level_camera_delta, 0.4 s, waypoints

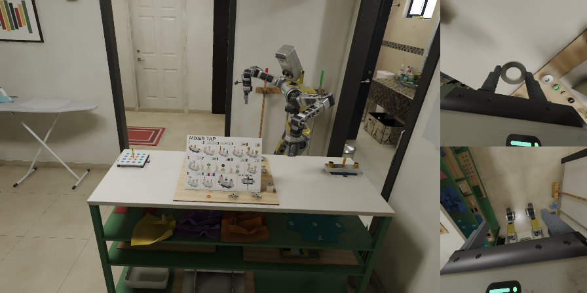R 224 665 2198, 0 100 0, 2 0 100, 110. L 462 787 1532, -1 100 0, -90 -1 -44, 52. Base. Camera 927, 1 44 90, 100 -3 0

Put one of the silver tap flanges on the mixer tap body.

R500500500500500500500 L500500500500500500495 B500500596
